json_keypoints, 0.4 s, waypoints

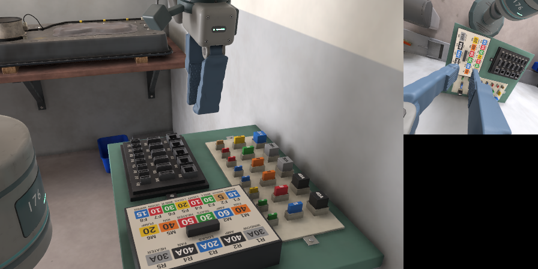R 501 -136 1135, -4 12 -99, -21 97 13, 25. Base. Camera 450 -644 1336, 10 88 -46, 99 -11 0
{"arm": {"points": [505.1, -150.3, 1253.8, 505.2, -157.7, 1132.0, 495.9, -113.9, 1137.6]}, "base": [0.0, 0.0, 0.000]}

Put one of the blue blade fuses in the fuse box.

{"arm": {"points": [507.8, -139.9, 1153.1, 508.4, -145.3, 1031.1, 498.7, -101.7, 1037.5]}}
